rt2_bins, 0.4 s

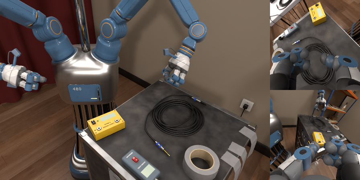R 462 -75 223, -12 92 -37, 92 24 30, 6, tips 0 -1 114, 15 28 95, -15 28 95. L 405 420 171, 39 -50 -77, -92 -29 -27, 22, tips 0 22 106, 15 -22 108, -15 -22 108. Camera 1083 259 656, -79 2 -62, 3 100 0

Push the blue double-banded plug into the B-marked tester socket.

0 128 128 128 128 128 128 241 128 128 128 128 128 128 128 128 128 162 114 121 170 127 86 204 128 128 129 128 128 129 128 128 129
